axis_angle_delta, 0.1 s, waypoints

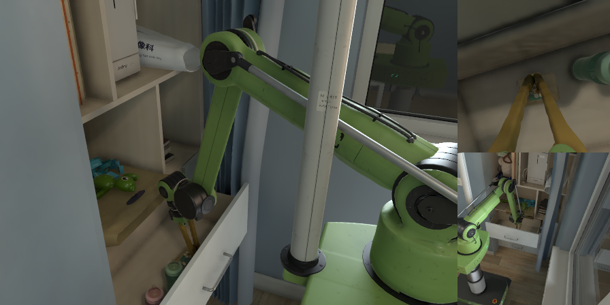R 267 601 55, -2 -28 -96, -100 9 -1, 0. Camera -593 135 950, 82 33 -47, 38 -92 1

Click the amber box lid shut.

position: 0.0 0.0 -1.0
